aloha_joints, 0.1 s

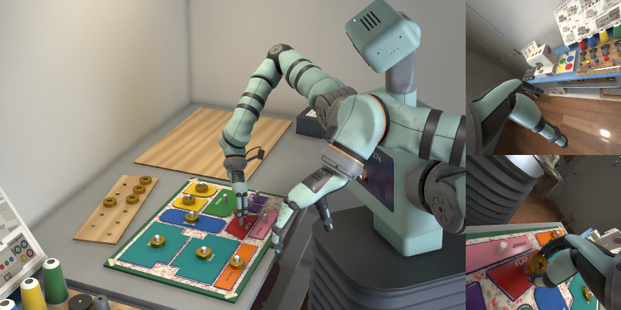R joints -2 103 -24 129 128 -34 -57, 295 -311 60, 0 0 -100, 27 96 0, 34, tips 13 15 104, 21 61 105, 6 61 105. L joints 3 125 36 122 128 -87 86, 410 291 393, -1 0 -100, -98 -18 0, 81, tips 13 10 103, 18 -89 104, 3 -90 105. Torso joints 223. Base. Camera 744 933 885, -29 -85 -44, -95 32 0
[0.050, 2.175, 0.631, 2.121, 2.226, -1.524, 1.506, 1.00, 0.013, 0.010, 0.103, 0.018, -0.089, 0.104, 0.003, -0.090, 0.105, -0.040, 1.797, -0.422, 2.255, 2.233, -0.594, -1.003, 0.42, 0.013, 0.015, 0.104, 0.021, 0.061, 0.105, 0.006, 0.061, 0.105, 0.223, 0.000, 0.000, 0.000]

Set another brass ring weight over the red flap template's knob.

[0.049, 2.175, 0.631, 2.121, 2.225, -1.523, 1.506, 1.00, 0.013, 0.010, 0.103, 0.018, -0.089, 0.104, 0.003, -0.090, 0.105, -0.031, 1.779, -0.433, 2.249, 2.211, -0.602, -0.988, 0.24, 0.014, 0.026, 0.103, 0.020, 0.055, 0.104, 0.005, 0.056, 0.103, 0.223, 0.000, 0.000, 0.000]
